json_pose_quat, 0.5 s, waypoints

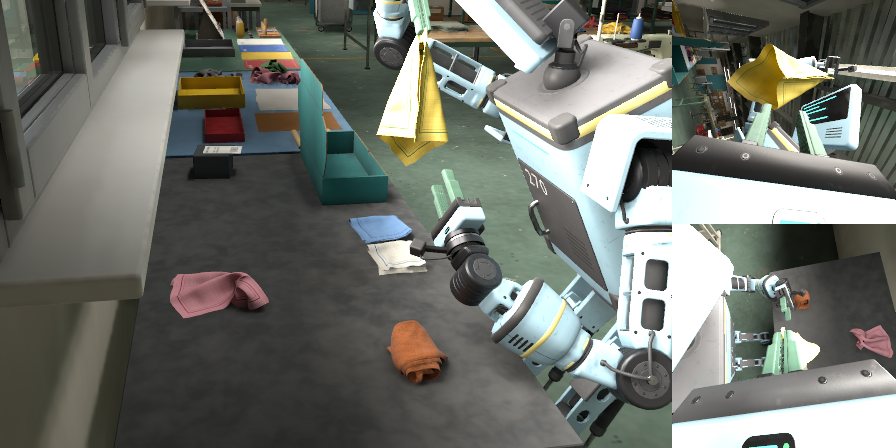R 392 -45 541, -6 60 -79, 100 9 0, 3. L 375 91 275, 4 -84 54, -20 52 83, 36. Base. Camera 792 1245 710, -17 -90 -40, -98 18 2
{"right": {"position": [0.392, -0.045, 0.541], "rotation": [0.237, -0.640, -0.699, -0.216], "gripper": 0.003}, "left": {"position": [0.375, 0.091, 0.275], "rotation": [0.871, 0.480, -0.030, 0.099], "gripper": 0.036}, "base": [0.000, 0.000, 0.000]}

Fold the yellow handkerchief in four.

{"right": {"position": [0.374, -0.042, 0.559], "rotation": [0.238, -0.639, -0.699, -0.216], "gripper": 0.004}, "left": {"position": [0.360, 0.078, 0.283], "rotation": [0.895, 0.441, 0.028, 0.062]}, "base": [-0.001, 0.000, 0.000]}
